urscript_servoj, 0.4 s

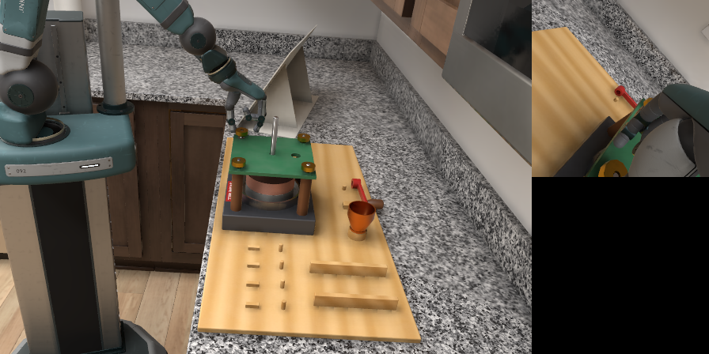R joints -80 5 129 9 0, 124 451 1092, 0 0 -100, 17 99 0, 25, tips 12 18 125, 15 71 125, 6 43 74. Torso joints 700. Base. Camera 1142 135 1556, -82 30 -49, 31 95 8
servoj([-1.3982, 0.0798, 2.2578, 0.1614, -0.0062])
rq_move(190)
set_thumb([0.012, 0.018, 0.125])
set_index([0.015, 0.071, 0.125])
set_middle([0.006, 0.043, 0.074])
set_torso([0.700])
set_base([0.000, 0.000, 0.0000])

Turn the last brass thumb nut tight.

servoj([-1.3876, 0.0210, 2.3346, 0.1389, 0.0026])
rq_move(203)
set_thumb([0.015, 0.023, 0.124])
set_index([0.015, 0.072, 0.125])
set_base([0.000, 0.000, 0.0010])
